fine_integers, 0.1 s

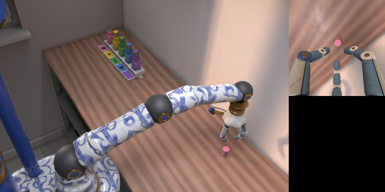R 687 -119 140, 2 1 -100, 99 14 2, 40, tips 0 -28 147, 24 14 147, -24 14 146. Base. Camera -37 -607 1110, 39 62 -69, 85 -52 1
68749,-11910,14039,20480,23644,332,3968,0,-2814,14680,2428,1392,14672,-2373,1369,14642,0,0,0

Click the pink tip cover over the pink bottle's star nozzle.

69284,-11975,9038,20461,23614,367,4015,0,-2842,14616,2432,1372,14658,-2397,1392,14651,3,-2,0
